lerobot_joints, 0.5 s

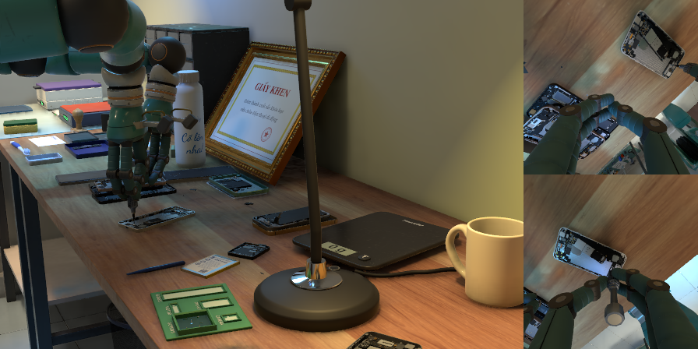R joints 116 52 -89 101 95 -76 -153, 499 -83 66, 0 -1 -100, -69 -72 0, 4, tips 0 -11 145, 12 10 146, -12 11 146. L joints 103 34 -65 59 -84 96 -90, 564 47 53, -28 -13 -95, -70 -65 29, 0, tips 0 5 145, 12 -3 147, -12 -5 146. Torso joints 381. Base. Camera 172 -1256 391, 43 87 -25, 90 -45 -2
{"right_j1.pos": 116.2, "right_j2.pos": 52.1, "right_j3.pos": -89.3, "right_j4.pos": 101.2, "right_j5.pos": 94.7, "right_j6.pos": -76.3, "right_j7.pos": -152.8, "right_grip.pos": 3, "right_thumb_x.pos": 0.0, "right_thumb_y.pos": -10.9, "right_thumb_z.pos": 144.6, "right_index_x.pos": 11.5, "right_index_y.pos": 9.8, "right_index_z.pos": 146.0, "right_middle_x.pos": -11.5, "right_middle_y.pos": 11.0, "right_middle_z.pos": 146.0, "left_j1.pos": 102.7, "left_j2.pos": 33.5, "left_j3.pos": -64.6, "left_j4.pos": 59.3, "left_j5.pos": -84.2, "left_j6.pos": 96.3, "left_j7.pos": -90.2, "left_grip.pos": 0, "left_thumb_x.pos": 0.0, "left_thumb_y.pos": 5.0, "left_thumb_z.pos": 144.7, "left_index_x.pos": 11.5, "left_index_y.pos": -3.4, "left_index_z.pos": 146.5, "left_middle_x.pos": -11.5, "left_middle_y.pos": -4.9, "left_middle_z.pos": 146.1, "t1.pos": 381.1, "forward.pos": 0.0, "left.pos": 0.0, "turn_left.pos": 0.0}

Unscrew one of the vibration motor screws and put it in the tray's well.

{"right_j1.pos": 116.2, "right_j2.pos": 52.2, "right_j3.pos": -89.3, "right_j4.pos": 101.3, "right_j5.pos": 94.8, "right_j6.pos": -76.4, "right_j7.pos": -152.8, "right_grip.pos": 0, "right_thumb_x.pos": 0.0, "right_thumb_y.pos": 9.8, "right_thumb_z.pos": 133.8, "right_index_x.pos": 11.5, "right_index_y.pos": -6.0, "right_index_z.pos": 138.3, "right_middle_x.pos": -11.5, "right_middle_y.pos": -5.3, "right_middle_z.pos": 138.7, "left_j1.pos": 102.7, "left_j2.pos": 33.5, "left_j3.pos": -64.6, "left_j4.pos": 59.3, "left_j5.pos": -84.2, "left_j6.pos": 96.3, "left_j7.pos": -90.2, "left_grip.pos": 0, "left_thumb_x.pos": 0.0, "left_thumb_y.pos": 2.8, "left_thumb_z.pos": 144.2, "left_index_x.pos": 11.5, "left_index_y.pos": -1.3, "left_index_z.pos": 145.9, "left_middle_x.pos": -11.5, "left_middle_y.pos": -3.8, "left_middle_z.pos": 145.5, "t1.pos": 381.0, "forward.pos": 0.2, "left.pos": 0.0, "turn_left.pos": 0.0}
